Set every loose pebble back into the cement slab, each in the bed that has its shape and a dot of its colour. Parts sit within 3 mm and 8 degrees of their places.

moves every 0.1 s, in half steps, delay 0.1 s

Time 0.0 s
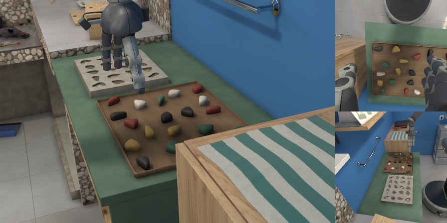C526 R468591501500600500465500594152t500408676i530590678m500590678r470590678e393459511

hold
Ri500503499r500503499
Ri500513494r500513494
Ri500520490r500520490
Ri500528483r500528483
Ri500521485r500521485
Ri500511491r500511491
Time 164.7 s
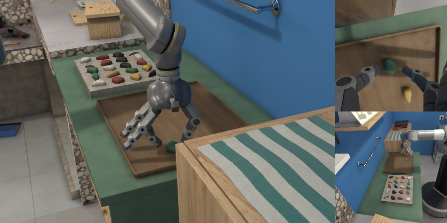C526 R493642502500600500400500491048t500463676i530622660m500535678r470625657e436537575

R498508499t500505500m500495500
Rt500505500m500495500
Rt500505500m500495500
Rt500505500m500495500
Rt500499500m500495500
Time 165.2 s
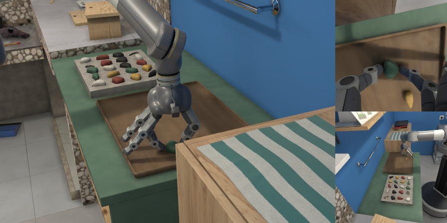C526 R493644502500600500400500491035t500470676i530621661m500528678r470625657e436539575

Rt500502499m500496499r500499501
Rt500505498i500501499m500492497r500495504
R500496500t500509497i500496503m500489496r500493506
R500484500t500508498i500493506r500493506e496496505
R499472502t500508498i500493505r500492506
R493458513500498500500i500495503r500492506
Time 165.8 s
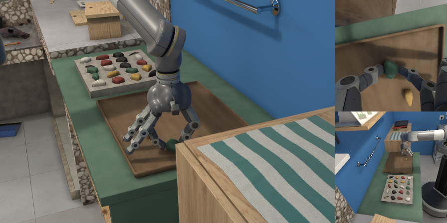C526 R493642502500600500400500491032t500471675i530614666m500526678r470618663e436538575

R489446526500492500500i500496503r500492506
R475446551500476500500i500493504r500492505
R465456573500460500500m500489497r500492505
R453474597499444502500i500497502
R445486611499432502500i500495502r500494503e420454570
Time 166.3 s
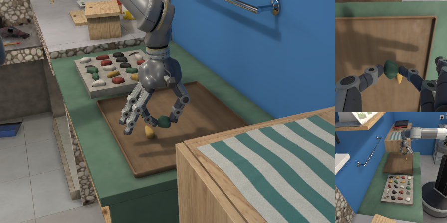C526 R487629515501600500405501468032t500471675i530604672m500526678r470605671e428526584

R443494617499426502500e416460565
R443498617500426503500i500497502r500495502e415460557
R443500617500426503500i500495502r500495502e411456549
R443500617500428500500e409458541
R442500618502428501500i500498501r500496502
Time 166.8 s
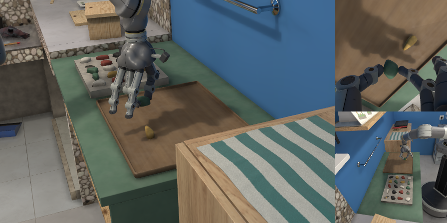C526 R471628547501600499448500414032t500471675i530598675m500526678r470598675e404514600

R443500617500428503500i500498501
R443500617500428503500
R443500617502426501500
R443498617502426501500e422474513
R443498617502428501500e424480510
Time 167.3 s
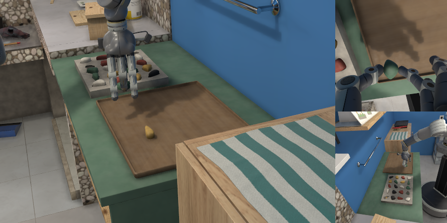C526 R455628579501600500517500401032t500471675i530595676m500526678r470594677e380504607

R443500617500428500500e433478504
R443500617500428500500
R443500617502428501500
R443500617502428501500
R443498617502426501500
